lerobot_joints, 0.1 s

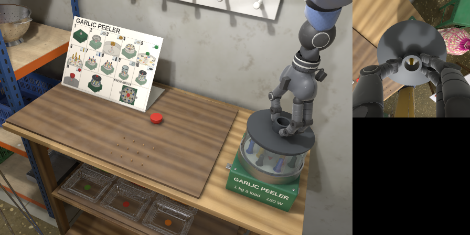R joints 102 51 -126 90 -64 8 -117, 799 -479 242, 0 0 -100, -42 -91 0, 37, tips 0 -31 176, 15 29 178, -15 29 178. Torso joints 919. Camera 114 -702 752, 57 53 -63, 72 -69 7
{"j1.pos": 102.4, "j2.pos": 50.8, "j3.pos": -125.6, "j4.pos": 89.7, "j5.pos": -63.9, "j6.pos": 7.5, "j7.pos": -116.6, "grip.pos": 24, "thumb_x.pos": 0.0, "thumb_y.pos": -30.7, "thumb_z.pos": 176.3, "index_x.pos": 15.2, "index_y.pos": 29.0, "index_z.pos": 177.7, "middle_x.pos": -15.2, "middle_y.pos": 28.5, "middle_z.pos": 177.8, "t1.pos": 918.9}

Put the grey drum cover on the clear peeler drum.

{"j1.pos": 102.3, "j2.pos": 50.8, "j3.pos": -125.6, "j4.pos": 89.6, "j5.pos": -63.8, "j6.pos": 7.5, "j7.pos": -116.6, "grip.pos": 25, "thumb_x.pos": 0.0, "thumb_y.pos": -32.4, "thumb_z.pos": 176.3, "index_x.pos": 15.2, "index_y.pos": 30.7, "index_z.pos": 177.7, "middle_x.pos": -15.2, "middle_y.pos": 30.2, "middle_z.pos": 177.8, "t1.pos": 918.9}
